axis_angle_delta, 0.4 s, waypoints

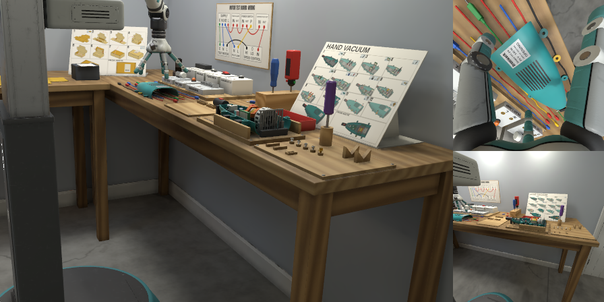R 494 528 942, -1 0 -100, -3 100 0, 158, tips 0 -90 147, 113 -37 129, 53 73 147, -53 73 147, -113 -37 129. Base. Camera -216 -1405 1179, 46 84 -27, 88 -47 4

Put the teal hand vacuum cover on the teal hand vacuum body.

position: -0.1 3.2 -1.4; rotation: 0.94 -0.31 0.13 0.4; thumb: 0.0 0.0 0.0; index: 0.0 0.0 0.0; middle: 0.0 0.0 0.0; ring: 0.0 0.0 0.0; little: 0.0 0.0 0.0
base: 0.0 0.0 0.0
